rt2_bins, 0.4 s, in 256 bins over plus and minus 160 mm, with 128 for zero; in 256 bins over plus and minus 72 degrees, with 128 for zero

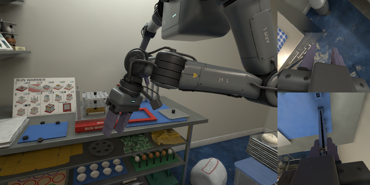R 9 -833 208, -33 -7 -94, 22 -98 0, 20. L 296 224 262, 34 0 -94, -67 -70 -25, 42. Base. Camera 278 633 482, -12 -96 -25, -99 11 5

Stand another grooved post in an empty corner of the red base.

0 132 127 148 128 128 129 254 128 128 128 128 128 128 142 128 128 128
